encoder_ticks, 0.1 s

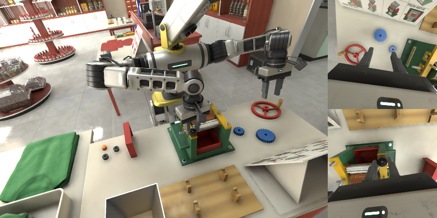R joints 114 21 -105 101 -69 80 64, 404 -42 196, 0 0 -100, 19 -98 0, 29. L joints 129 83 -107 128 -82 96 48, 344 327 233, 20 1 -98, 4 -100 0, 50. Torso joints 379. Base. Camera 810 -192 661, -77 10 -63, 21 97 -11
3349,2292,853,3199,1263,2963,2779,29,3515,2992,826,3508,1117,3138,2588,50,379,0,0,2048

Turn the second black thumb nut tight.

3348,2292,853,3198,1263,2963,2779,0,3515,2992,826,3508,1117,3138,2589,50,379,0,0,2048
